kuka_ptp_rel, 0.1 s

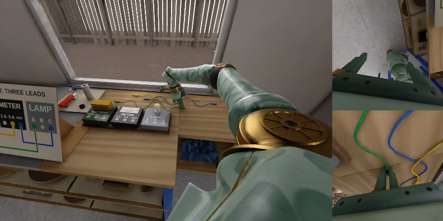R joints 89 63 -101 56 -127 104 -67, 451 -607 15, -30 -17 -94, 50 -87 0, 9. L joints 139 54 -104 97 164 -133 92, 468 311 348, 0 0 -100, 0 -100 0, 110. Torso joints 268. Base. Head -52 41. Camera 148 -66 511, 47 -59 -65, -79 -62 0

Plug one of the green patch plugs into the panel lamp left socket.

R: PTP_REL {A1 0.34, A2 0.08, A3 -0.09, A4 0.24, A5 -0.19, A6 0.36, A7 -0.05}
R: GRIP(0.5)
